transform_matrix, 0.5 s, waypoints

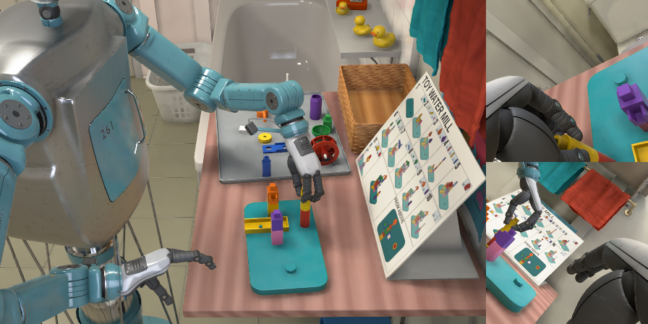R 310 -206 99, 60 30 -74, 66 34 67, 96, tips 15 -12 123, 21 106 124, 4 106 125. L 510 66 113, 3 -1 -100, -61 79 -3, 11, tips 17 -32 124, 22 -56 125, 4 -60 124. Base. Camera 579 -925 930, -16 79 -59, 98 18 -4
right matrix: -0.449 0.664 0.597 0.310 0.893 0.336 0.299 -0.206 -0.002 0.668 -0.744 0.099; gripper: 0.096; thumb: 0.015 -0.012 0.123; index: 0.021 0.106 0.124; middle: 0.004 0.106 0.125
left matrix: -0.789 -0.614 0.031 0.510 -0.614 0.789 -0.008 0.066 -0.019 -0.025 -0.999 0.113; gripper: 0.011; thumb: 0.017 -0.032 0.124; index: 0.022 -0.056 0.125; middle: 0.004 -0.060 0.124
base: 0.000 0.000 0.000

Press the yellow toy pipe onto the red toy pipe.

right matrix: -0.449 0.665 0.597 0.310 0.893 0.336 0.298 -0.206 -0.002 0.667 -0.745 0.099
left matrix: -0.789 -0.614 0.023 0.510 -0.614 0.789 -0.004 0.068 -0.016 -0.017 -1.000 0.112; gripper: 0.016; thumb: 0.018 -0.030 0.124; index: 0.022 -0.059 0.125; middle: 0.004 -0.063 0.124
